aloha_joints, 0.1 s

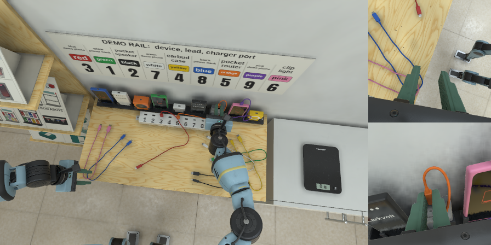R joints 104 38 -106 63 15 -23 -91, 789 -341 127, 92 0 -40, 0 -100 0, 10. L joints 138 52 -124 124 104 -48 -19, 415 160 158, 6 -40 -91, -99 -14 0, 30. Torso joints 446. Base. Camera 388 -232 1123, 30 4 -95, 12 -99 0
[2.405, 0.901, -2.163, 2.164, 1.822, -0.830, -0.340, 0.28, 1.820, 0.664, -1.850, 1.097, 0.265, -0.406, -1.594, 0.09, 0.446, 0.000, 0.000, 0.000]

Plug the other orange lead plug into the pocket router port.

[2.407, 0.899, -2.160, 2.160, 1.827, -0.833, -0.342, 0.28, 1.834, 0.657, -1.875, 1.087, 0.305, -0.398, -1.613, 0.00, 0.445, 0.000, 0.000, 0.000]
